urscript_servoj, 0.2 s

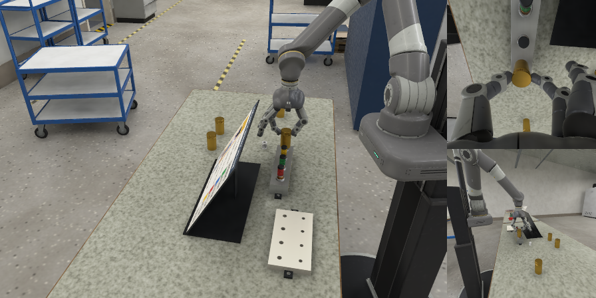R joints 96 37 70 132 -65 54 10, 372 -221 132, -1 1 -100, 97 -25 -1, 34, tips 0 -30 176, 30 95 176, 0 27 178, -30 101 174. Torso joints 857. Base. Camera 652 1032 854, -3 -84 -54, -100 4 -2
servoj([1.6733, 0.6471, 1.2194, 2.3099, -1.1418, 0.9489, 0.1767])
rq_move(199)
set_thumb([0.000, -0.030, 0.176])
set_index([0.030, 0.095, 0.176])
set_middle([0.000, 0.027, 0.178])
set_ring([-0.030, 0.101, 0.174])
set_torso([0.857])
set_base([0.000, 0.000, 0.0000])

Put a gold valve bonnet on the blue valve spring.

servoj([1.6546, 0.6546, 1.1950, 2.3153, -1.1589, 0.9273, 0.2016])
rq_move(224)
set_thumb([0.000, -0.016, 0.171])
set_index([0.030, 0.094, 0.176])
set_middle([0.000, 0.006, 0.170])
set_ring([-0.030, 0.100, 0.174])
set_base([0.000, 0.000, -0.0003])
